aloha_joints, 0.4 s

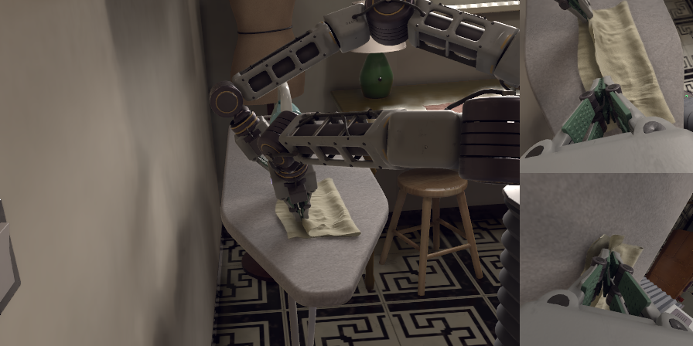R joints -58 138 22 66 136 -96 93, 538 -507 919, -53 5 -85, -85 7 53, 3. L joints 97 -11 -108 54 137 -55 139, 548 -312 926, -19 -56 -81, -98 8 17, 2. Torso joints 280. Camera 763 789 1415, -12 -93 -34, -99 15 -7
[1.690, -0.199, -1.881, 0.945, 2.399, -0.967, 2.425, 0.02, -1.008, 2.409, 0.380, 1.147, 2.377, -1.675, 1.622, 0.02, 0.280]

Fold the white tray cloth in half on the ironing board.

[1.690, -0.200, -1.881, 0.944, 2.400, -0.968, 2.426, 0.25, -1.008, 2.409, 0.380, 1.147, 2.378, -1.676, 1.622, 0.25, 0.280]
